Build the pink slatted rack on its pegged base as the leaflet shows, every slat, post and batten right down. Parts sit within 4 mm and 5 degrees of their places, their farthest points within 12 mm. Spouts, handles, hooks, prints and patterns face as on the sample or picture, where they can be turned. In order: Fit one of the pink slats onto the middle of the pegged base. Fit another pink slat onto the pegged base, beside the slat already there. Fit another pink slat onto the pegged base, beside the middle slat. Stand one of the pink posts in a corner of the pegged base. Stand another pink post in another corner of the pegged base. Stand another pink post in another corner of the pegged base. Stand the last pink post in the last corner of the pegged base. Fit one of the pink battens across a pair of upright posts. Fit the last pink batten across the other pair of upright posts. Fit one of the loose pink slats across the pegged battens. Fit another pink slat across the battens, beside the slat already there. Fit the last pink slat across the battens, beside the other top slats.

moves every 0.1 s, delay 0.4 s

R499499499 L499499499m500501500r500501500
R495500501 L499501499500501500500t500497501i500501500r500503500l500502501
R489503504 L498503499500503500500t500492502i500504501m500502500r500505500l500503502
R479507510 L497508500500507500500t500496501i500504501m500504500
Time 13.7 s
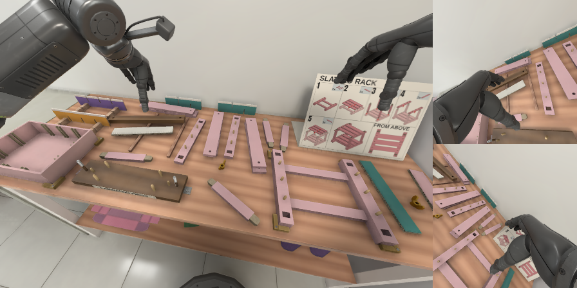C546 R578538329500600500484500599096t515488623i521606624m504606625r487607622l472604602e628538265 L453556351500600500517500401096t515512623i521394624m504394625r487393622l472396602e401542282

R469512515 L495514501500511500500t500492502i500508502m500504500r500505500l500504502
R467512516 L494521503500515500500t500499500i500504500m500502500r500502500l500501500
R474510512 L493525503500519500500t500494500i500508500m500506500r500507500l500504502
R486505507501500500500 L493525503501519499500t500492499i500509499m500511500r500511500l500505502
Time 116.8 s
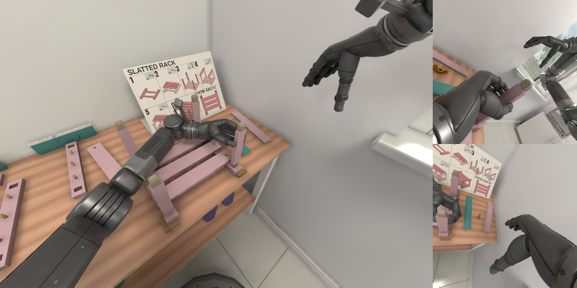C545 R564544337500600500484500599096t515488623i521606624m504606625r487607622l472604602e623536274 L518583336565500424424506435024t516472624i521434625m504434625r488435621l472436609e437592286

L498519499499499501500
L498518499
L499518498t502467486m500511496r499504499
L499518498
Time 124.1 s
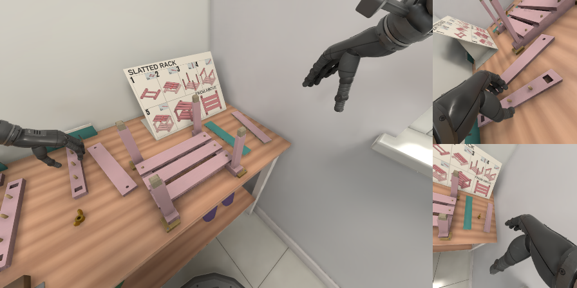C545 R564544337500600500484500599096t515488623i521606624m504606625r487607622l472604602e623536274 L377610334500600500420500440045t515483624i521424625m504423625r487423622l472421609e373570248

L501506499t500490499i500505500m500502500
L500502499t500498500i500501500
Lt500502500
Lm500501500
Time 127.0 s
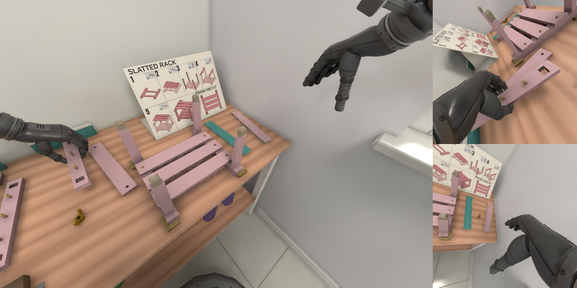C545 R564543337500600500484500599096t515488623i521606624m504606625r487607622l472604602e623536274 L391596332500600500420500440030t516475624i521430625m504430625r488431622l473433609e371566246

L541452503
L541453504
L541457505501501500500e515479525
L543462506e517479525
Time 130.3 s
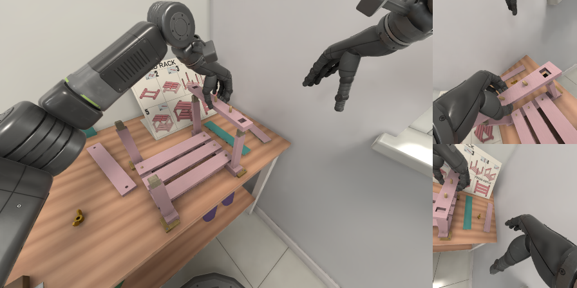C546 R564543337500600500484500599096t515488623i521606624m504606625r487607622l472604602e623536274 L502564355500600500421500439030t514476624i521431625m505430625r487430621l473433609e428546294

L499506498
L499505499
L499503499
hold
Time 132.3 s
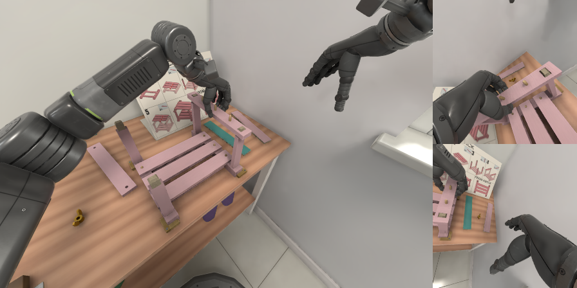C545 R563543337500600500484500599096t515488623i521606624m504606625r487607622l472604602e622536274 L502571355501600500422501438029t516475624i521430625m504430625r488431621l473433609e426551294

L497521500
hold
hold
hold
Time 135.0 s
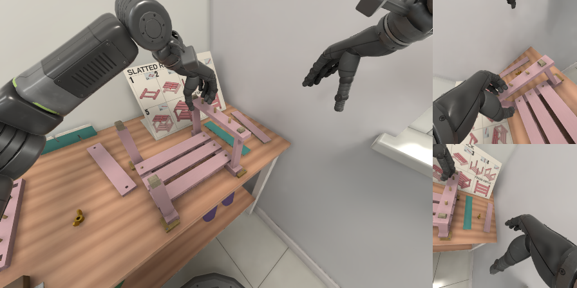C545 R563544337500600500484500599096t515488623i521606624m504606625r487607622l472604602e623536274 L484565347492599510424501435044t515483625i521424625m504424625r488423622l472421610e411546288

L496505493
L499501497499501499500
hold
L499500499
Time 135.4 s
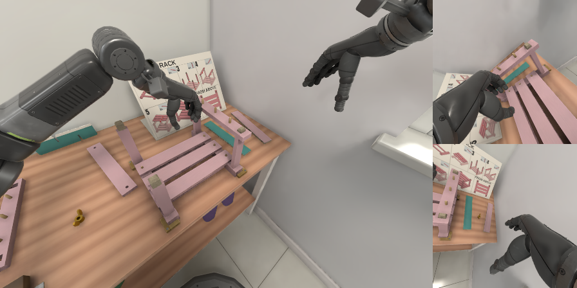C545 R564544337500600500484500599096t515488623i521606624m504606625r487607622l472604602e623536274 L479572341501600503422502437044t515483625i521424625m504424625r488423622l472421610e401555283

hold
B498503500
B492513500
B484527500
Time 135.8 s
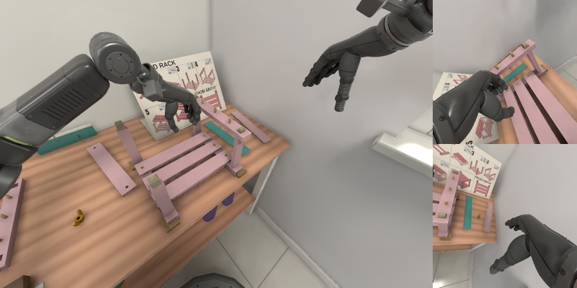C545 R564544337500600500484500599096t515488623i521606624m504606625r487607622l472604602e623536274 L478573341501600502422502438044t515483625i521424625m504424625r488423622l472421610e401556283

B477539500
B473547500
B472550500
B474545500
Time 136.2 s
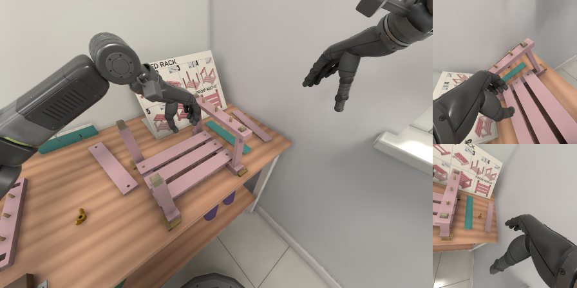C546 R563544336499600500484500599096t515488623i521606624m504606625r487607622l472604602e621536272 L478573340501600502422502438044t515483625i521424625m504424625r488423622l472421610e398556281

B478537500
B486524500
hold
hold
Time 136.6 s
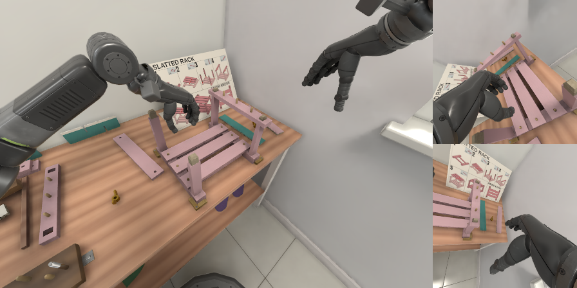C545 R564543337500600500484500599096t515488623i521606624m504606625r487607622l472604602e626536276 L479573341502600502422503438044t515483625i521424625m504424625r488423622l472421610e404556285

hold
hold
hold
hold
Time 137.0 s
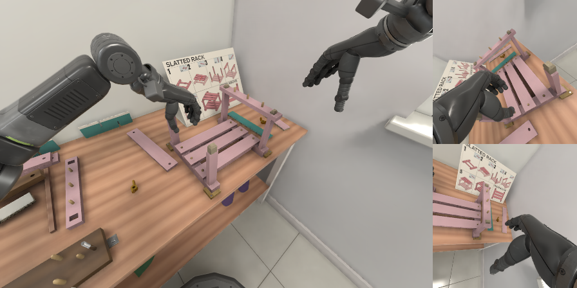C545 R564543337500600500484500599096t515488623i521606624m504606625r487607622l472604602e624536275 L479573341502600502422503438044t515483625i521424625m504424625r488423622l472421610e402556284

hold
hold
hold
hold
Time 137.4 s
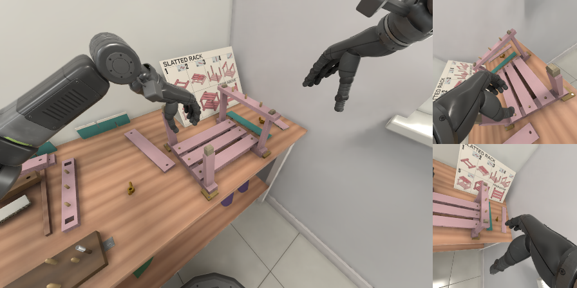C545 R564543337500600500484500599096t515488623i521606624m504606625r487607622l472604602e623536274 L478573341501600502422502438044t515483625i521424625m504424625r488423622l472421610e401556283

hold
L493500497
L486503495
L474507491500501500500
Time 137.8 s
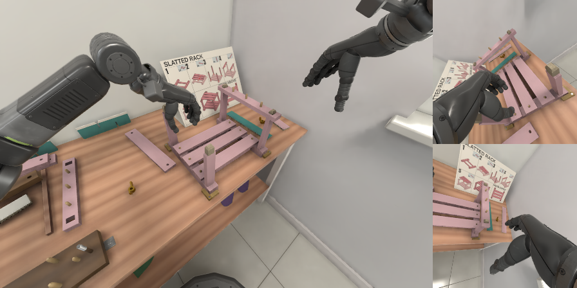C546 R564544337500600500484500599096t515488623i521606624m504606625r487607622l472604602e623536274 L479573341501600502422502438044t515483625i521424625m504424625r488423622l472421610e401556283

L463511487
L452514484500501500500
L446516482499501500500
L444516481499502500500
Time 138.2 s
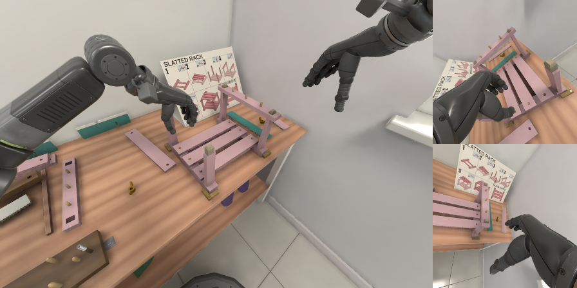C545 R564544337500600500484500599096t515488623i521606624m504606625r487607622l472604602e623536274 L474574339501600502422502438044t515483625i521424625m504424625r488423622l472421610e397558280

L443517482e468507461
L444517482500502501500
L444517482
L444517481499502501500
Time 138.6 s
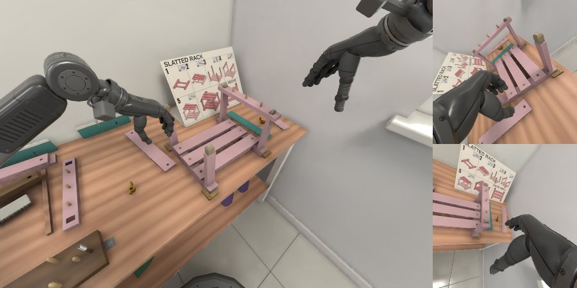C545 R564544337500600500484500599096t515488623i521606624m504606625r487607622l472604602e623536274 L451582332501600502420502440044t515483625i521424625m504424625r488423622l472421610e384563267

L444517482
L444517482499501500500
L444517482499501500500
L445516482500502500500
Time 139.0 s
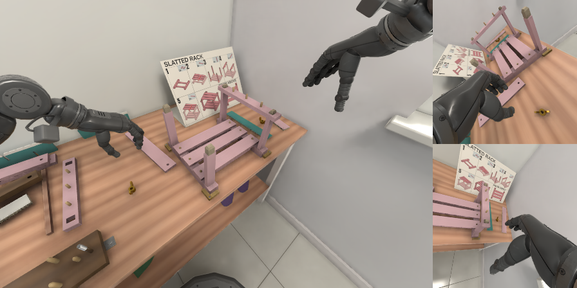C545 R564544337500600500484500599096t515488623i521606624m504606625r487607622l472604602e623536274 L432588326501600502419501441044t515483625i521424625m504424625r488423622l472421610e373565251

L445517482500502501500
L447518482e493495473
L452519484499501501500e495494478
L462519487
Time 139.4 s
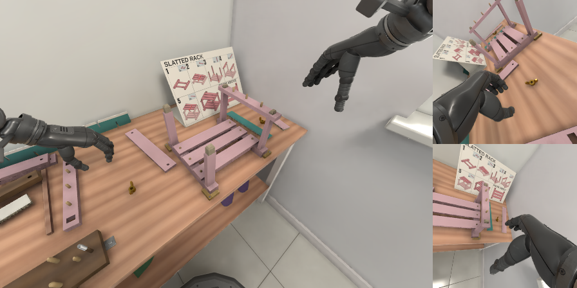C545 R564544337500600500484500599096t515488623i521606624m504606625r487607622l472604602e623536274 L407596319501600501418501443044t515483625i521424625m504424625r488423622l472421610e367566236

L474518491
L486514495
L495509498
hold
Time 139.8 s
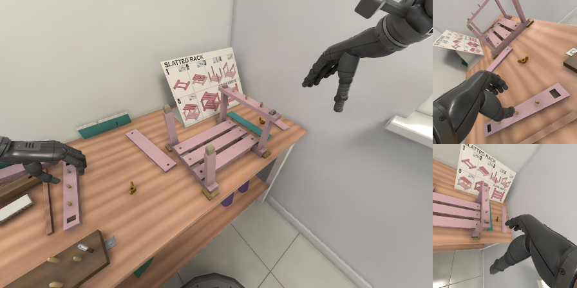C545 R564544337500600500484500599096t515488623i521606624m504606625r487607622l472604602e623536274 L389604313500600500417500444044t515483625i521424625m504424625r488423622l472421610e365564227

L501500500500501500500
hold
hold
hold
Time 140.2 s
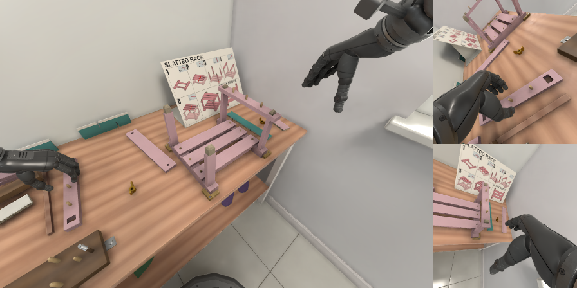C545 R564544337500600500484500599096t515488623i521606624m504606625r487607622l472604602e623536274 L386608312500600500417500444044t515483625i521424625m504424625r488423622l472421610e365565225

hold
hold
L502499499
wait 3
L500502499
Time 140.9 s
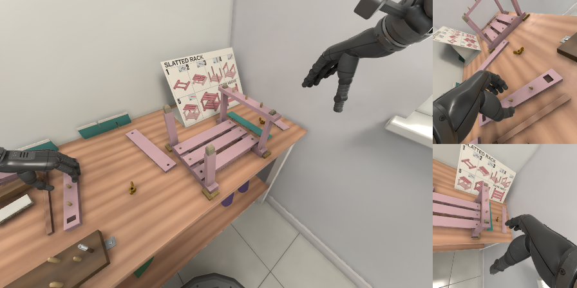C545 R564544337500600500484500599096t515488623i521606624m504606625r487607622l472604602e623536274 L387608313500600500417500445044t515483625i521424625m504424625r488423622l472421610e365565226

L500507499
L500513499500499500500
L501516499
L500516499
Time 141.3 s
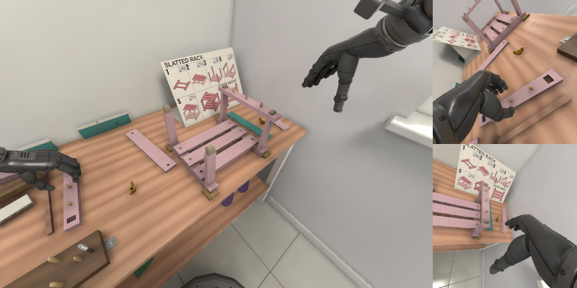C545 R564544337500600500484500599096t515488623i521606624m504606625r487607622l472604602e623536274 L387608313500600500417500445044t515483625i521424625m504424625r488423622l472421610e365565225

L500514499t500498500i500502500m500502500r500502500l500501500
L500510499t500494499m500501500l500502500
L501506499t500498500m500502500r500502500l500501500
Ll500502500
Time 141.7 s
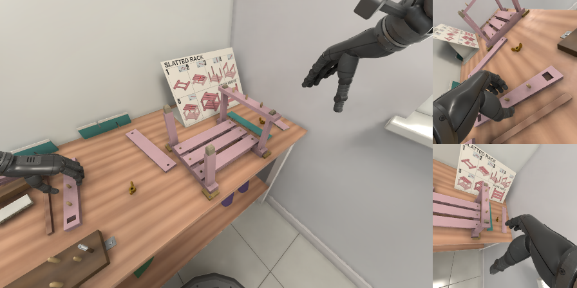C545 R564544337500600500484500599096t515488623i521606624m504606625r487607622l472604602e623536274 L387615313500600500417500444044t515483625i521424625m504424625r488423622l472421610e365567225

hold
Lt500498500i500503500m500503500r500503500
Lt500495500i500505500m500505500r500505500l500504500
Lm500505500r500505500
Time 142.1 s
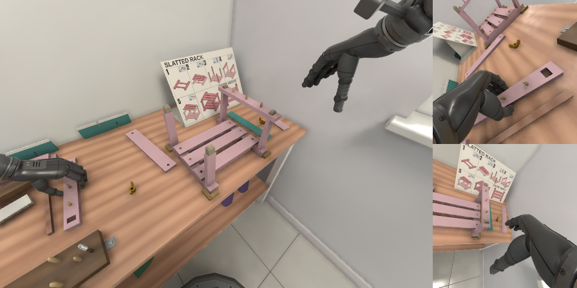C545 R564544337500600500484500599096t515488623i521606624m504606625r487607622l472604602e623536274 L387617313500600500417500444039t515479624i521426625m504426625r488425622l472423610e365568225

Lt500495500i500505500m500505500r500505500l500504500
Lt500496499i500502500m500501500r500505500l500506500
L500500499t501487497i500505499m500502499r500502499
Lt502478494i500509497m500504498r500503499
Lt502476493i500511497m500506498
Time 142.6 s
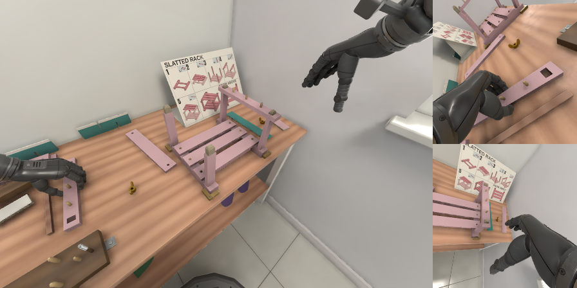C545 R564544337500600500484500599096t515488623i521606624m504606625r487607622l472604602e623536274 L387617313500600500417500444033t515478625i521430625m504430626r488430622l472427610e365568225

Lt501477493i500513497m500507498l500501500
Ll500502500
Li499513497
hold
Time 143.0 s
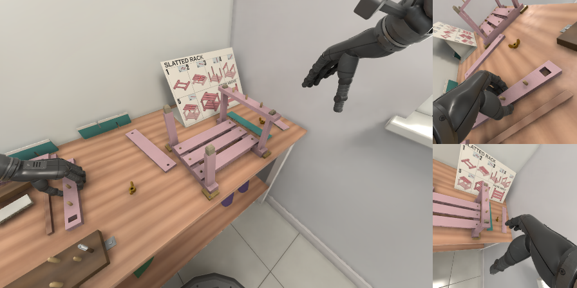C545 R564544337500600500484500599096t515488623i521606624m504606625r487607622l472604602e623536274 L387617313500600500417500444030t516476624i521430625m504430625r487431622l472432610e365568225

hold
L500497499
L501493500
L505487501
L511481502
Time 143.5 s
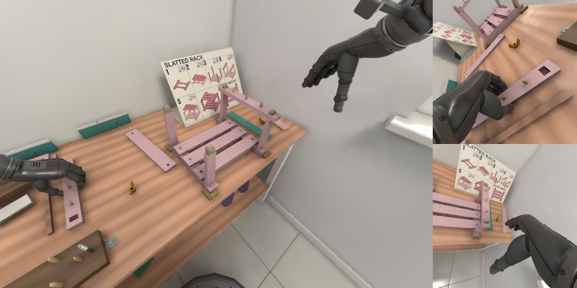C545 R564544337500600500484500599096t515488623i521606624m504606625r487607622l472604602e623536275 L387617312500600500417500444030t516475624i521430625m504431625r487431622l472434610e365568225

L522476504
L532472506
L543471508t499478494
L549471510500499500500e503498520
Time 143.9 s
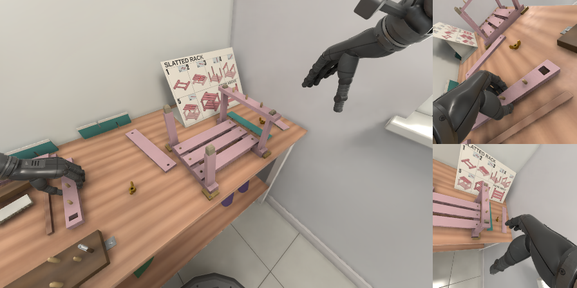C545 R564544337500600500484500599096t515488623i521606624m504606625r487607622l472604602e623536274 L388615313500600500417500444030t516475624i521430625m504430625r487431622l472434610e365567225

L552471511e505498525
L553470511e507498529
L552468511501499499500
L550467510
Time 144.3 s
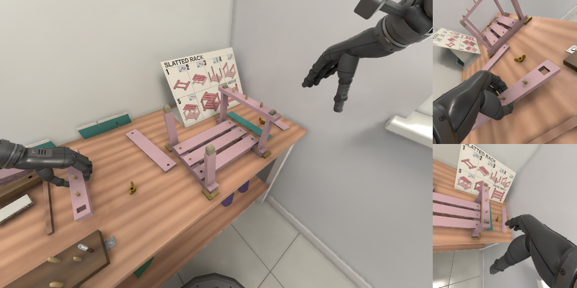C545 R564544337500600500484500599096t515488623i521606624m504606625r487607622l472604602e623536275 L401604316500600500417500444030t515475624i521430625m504430625r487431622l472434610e366566231

L548465511
L548463511
L548462511
L548462511500499500500
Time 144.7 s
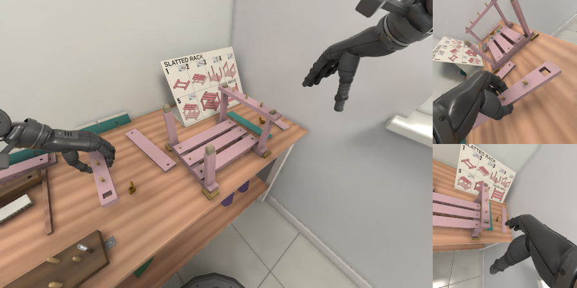C545 R564544337500600500484500599096t515488623i521606624m504606625r487607622l472604602e623536274 L422592320500600500418500443030t515476624i521431625m504431625r487431622l472434610e369565243

L548462511e526480540
L548463512501499500500e528477538
L548467513501499499500
L548473515
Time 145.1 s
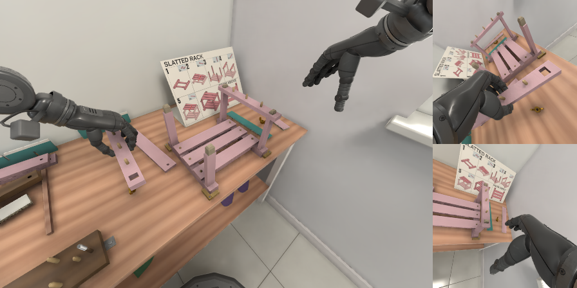C545 R564544337500600500484500599096t515488623i521606624m504606625r487607622l472604602e623536274 L441578325500600500418501442030t515476624i521431625m504431625r487431622l472434610e377561260

L546480517
L544488517501499500500
L536497515
L528502512
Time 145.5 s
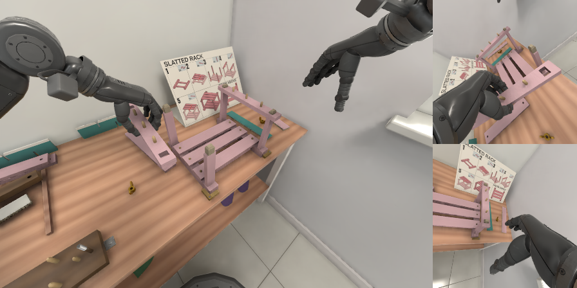C546 R564543337500600500484500599096t515488623i521606624m504606625r487607622l472604602e623536274 L463563331501600500419501441030t515476624i521431625m504431625r487431622l472434610e390552274

L515504507
L507504503
hold
hold
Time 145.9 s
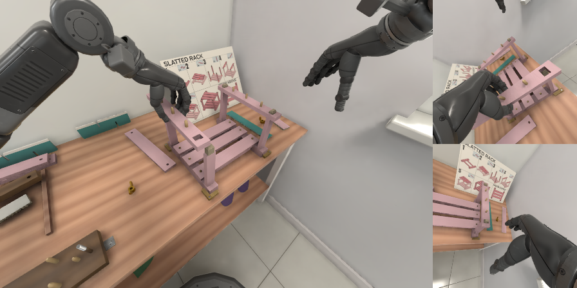C546 R564543337500600500484500599096t515488623i521606624m504606625r487607622l472604602e623536274 L477561337500600501420501440030t515476624i521431625m504431625r487431622l472434610e402549283

hold
hold
hold
L498499498
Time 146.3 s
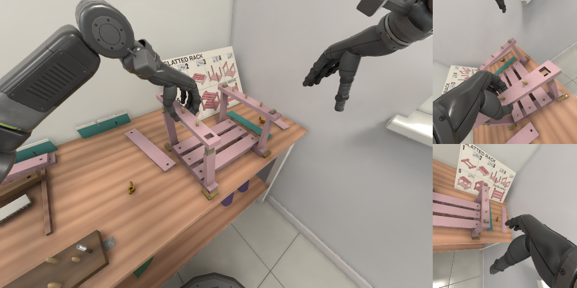C546 R564543337500600500484500599096t515488623i521606624m504606625r487607622l472604602e623536274 L480562338501600501420501440030t515476624i521431625m504431625r487431622l472434610e403550284

hold
hold
L499499499
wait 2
L499501498500499500500
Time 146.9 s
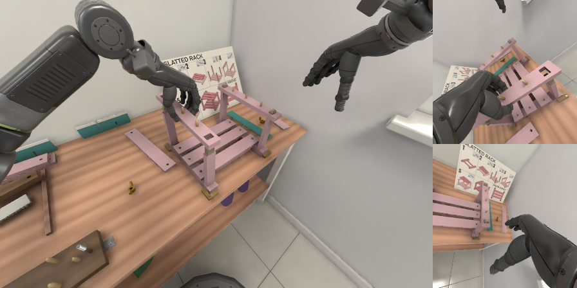C546 R564543337500600500484500599096t515488623i521606624m504606625r487607622l472604602e623536274 L480562338501600501420501440030t515476624i521431625m504431625r487431622l472434610e403550284

L499503498
L499506498499499500500
L499507498
L499507498
L499507499
L499507499
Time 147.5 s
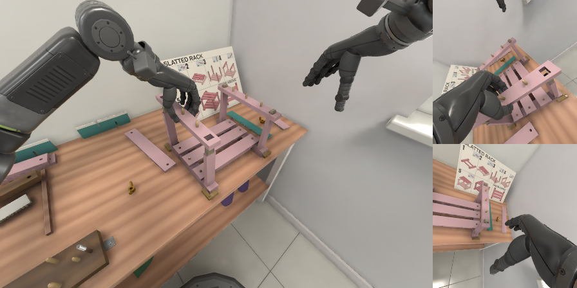C546 R564543337500600500484500599096t515488623i521606624m504606625r487607622l472604602e623536274 L480563338501600501420501440030t515476624i521431625m504431625r487431622l472434610e403551284

L499507499
L500505499e499500499
L500504499
Lt499478494r501504499
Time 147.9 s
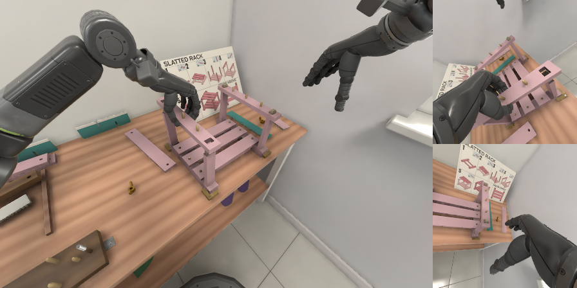C546 R564543337500600500484500599096t515488623i521606624m504606625r487607622l472604602e623536274 L480567338501600500421501439030t515476624i521431625m504431625r487431622l472434610e402553284

hold
hold
L499502498t500475492i500514496m501507497
L499505498t500473491i500515496m501508497
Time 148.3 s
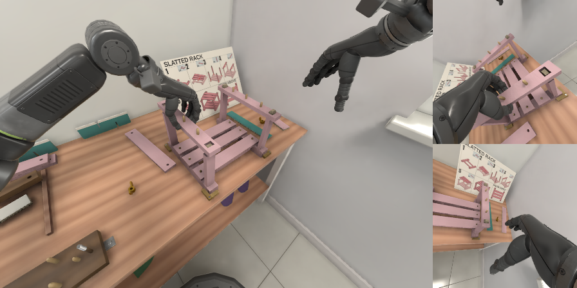C545 R564544337500600500484500599096t515488623i521606624m504606625r487607622l472604602e623536274 L480569338501600500421501439030t515476624i521431625m504431625r487431622l472434610e401553283

L498510498
L498513497t500473491
L498515497
L498519497r500505499
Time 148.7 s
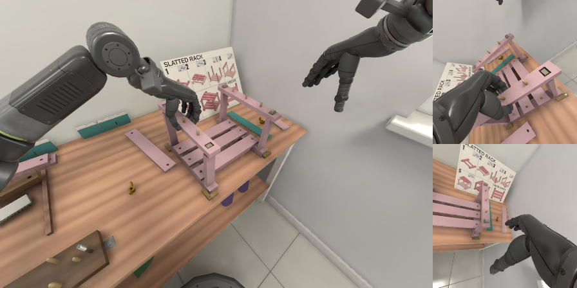C545 R564544337500600500484500599096t515488623i521606624m504606625r487607622l472604602e623536274 L480570338501600500421501439030t515476624i521431625m504431625r488431622l472434610e401554283

L498522498t503472491m500508498r500504499
L498524498
L497524498
L497524499
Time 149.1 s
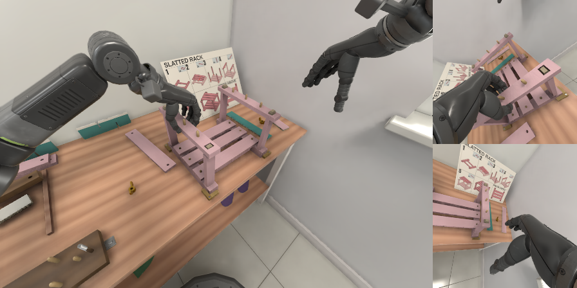C545 R564544337500600500484500599096t515488623i521606624m504606625r487607622l472604602e623536275 L480572338502600502421503439029t514475624i521431625m504431625r488431622l472434610e400556283

hold
hold
hold
L498514499498500501500
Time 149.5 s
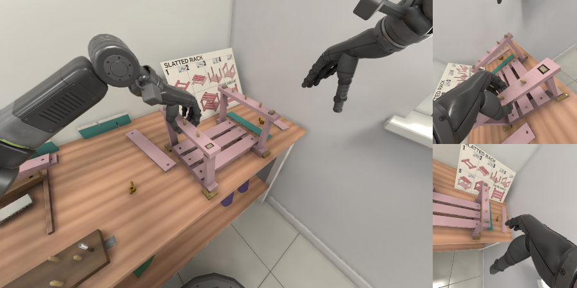C545 R564544338500600500484500599096t515488623i521606624m504606625r487607622l472604602e623536275 L480572338502600503421504439029t515474624i521430625m504430625r487431621l472434610e400556284

L498505499499500500500t502479494i500511497m500506498r500503500
L499502499500500500500t501493499i500504500m500502500r500501500
L499500499t500501500i500499500m500499500r500499500l500499500
L500499499i500499500l500498500
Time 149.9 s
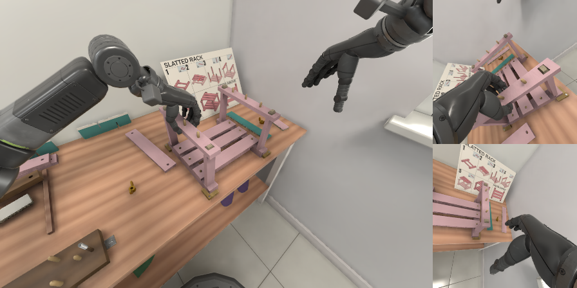C545 R564544337500600500484500599096t515488623i521606624m504606625r487607622l472604602e623536275 L480572338502600503421503439029t515475624i521430625m504430625r487431621l472434610e400556283

Lt500501500i500499500m500498500r500498500l500497500
L499499498t500501500i500498500m500498500r500497500l500497500
L499498498t500503500i500496500m500496500r500496500l500496500
L499494499t500503500m500498500
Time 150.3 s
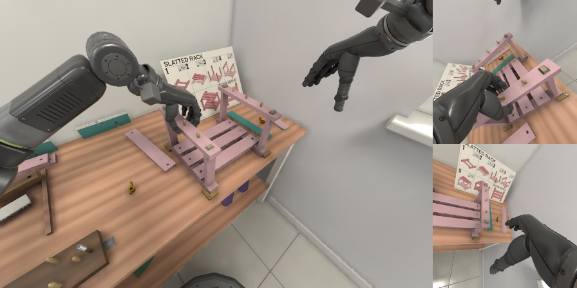C545 R564544337500600500484500599096t515488623i521606624m504606625r487607622l472604602e623536274 L480572337502600503420503439034t515477624i521428625m504429625r487429622l472433610e400556282

L500489498t500503500i500499500r500497500l500496500
L503479495t500502500m500499500l500493500
L508471491t500497500i500503500m500503500r500504500l500503500
L517467484500499500500t500491500i500508500m500508500r500510500
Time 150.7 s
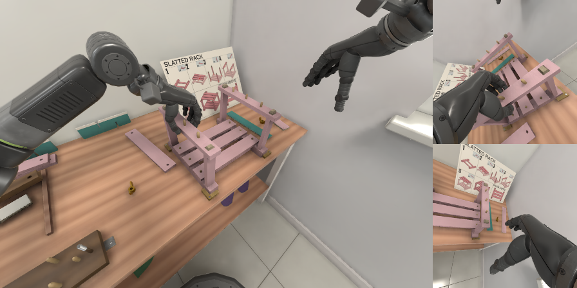C545 R564544337500600500484500599096t515488623i521606624m504606625r487607622l472604602e623536274 L480571337502600503421503439039t515479624i521425625m504425625r487425622l472429610e400555282

L525471476499498500500t500489500i500512500m500512500r500512500l501510499e514477507
L527487470498498501500t500497500i500502500m500501500r500505500l501502500e511484505
L524503469498498501500t501489497i500506498m500502499r500504500l500504500
L515511475498498501500t500499500i500503500m500503500l500502500
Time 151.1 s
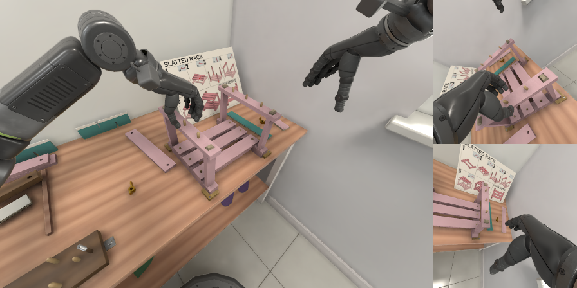C545 R564544337500600500484500599096t515488623i521606624m504606625r487607622l472604602e623536274 L485560333502600502421503439030t515475624i521430625m504431625r487431622l472430610e403550284

L506511484t500499501
L501507492t500503502i500499501m500501501
Lt501491498i500504499m500502499
Lt500499500i500501500m500501500
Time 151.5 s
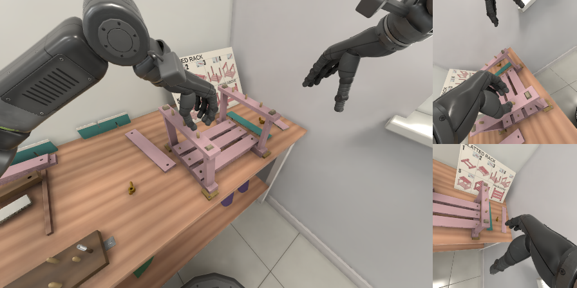C545 R564544337500600500484500599096t515488623i521606624m504606625r487607622l472604602e623536274 L493561323500600500423500436017t515468623i521437625m504436625r487437622l472435609e406546286

Lt500495499i500503499m500502499
Lt499504501i500499500m500500501
L499501499
L499504498i500498501
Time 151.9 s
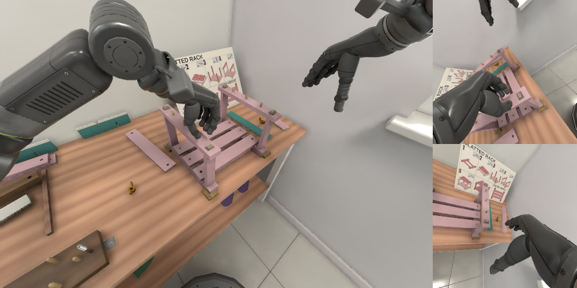C545 R564544337500600500484500599096t515488623i521606624m504606625r487607622l472604602e623536274 L493562321500600500423500436012t516465623i521439625m504437625r487437622l472435609e406547286

L499508498
L500512498
L499514499m500500499
L499513499
L498512499501499501500
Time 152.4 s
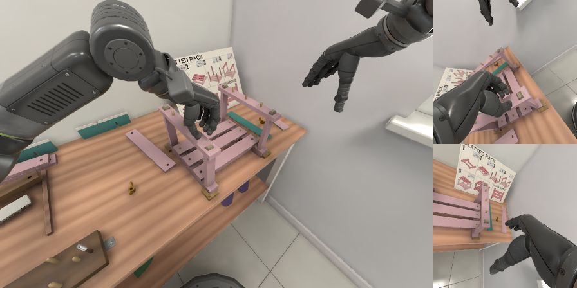C545 R564544337500600500484500599096t515488623i521606624m504606625r487607622l472604602e623536274 L493564321500600500423500436016t515468624i521437625m504437626r487437622l472435609e405548286

L498514498
L497517499
L497520499
L497521499t501497500i500502500r500505500l500505500
